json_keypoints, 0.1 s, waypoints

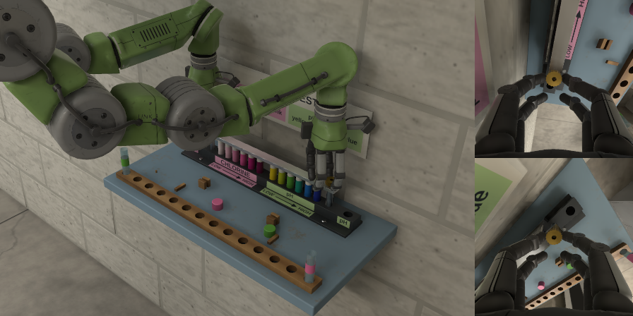R 618 -349 94, 0 0 -100, -67 -75 0, 22, tips 19 -18 147, 18 19 147, -18 18 146, -18 -19 146. L 628 -3 94, 0 0 -100, -98 -17 0, 22, tips 19 19 147, 18 -19 147, -18 -18 147, -18 18 147. Base. Camera -230 -861 770, 63 56 -54, 66 -75 1
{"right": {"points": [618.6, -348.3, 214.0, 632.2, -333.0, 93.9, 604.5, -364.1, 94.1], "thumb": [18.5, -18.2, 146.7], "index": [18.4, 19.4, 146.9], "middle": [-18.4, 18.4, 146.2], "ring": [-18.4, -19.0, 146.3]}, "left": {"points": [627.8, -3.5, 214.4, 607.1, -6.8, 94.4, 648.1, 0.5, 94.3], "thumb": [18.7, 18.6, 146.9], "index": [18.4, -19.1, 146.9], "middle": [-18.4, -17.7, 146.6], "ring": [-18.4, 17.8, 146.6]}, "base": [0.0, 0.0, 0.000]}

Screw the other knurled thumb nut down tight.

{"right": {"points": [618.7, -348.5, 213.6, 633.1, -332.8, 93.5, 603.8, -364.5, 93.6], "thumb": [18.5, -19.2, 146.7], "index": [18.4, 20.6, 146.8], "middle": [-18.4, 14.5, 146.7], "ring": [-18.4, -15.1, 146.8]}, "left": {"points": [628.0, -3.6, 214.3, 615.5, -5.3, 94.3, 640.3, -1.1, 94.3], "thumb": [18.7, 9.9, 143.6], "index": [18.4, -7.1, 142.5], "middle": [-18.4, -6.6, 142.1], "ring": [-18.4, 6.7, 142.1]}, "base": [0.1, -0.4, 0.000]}
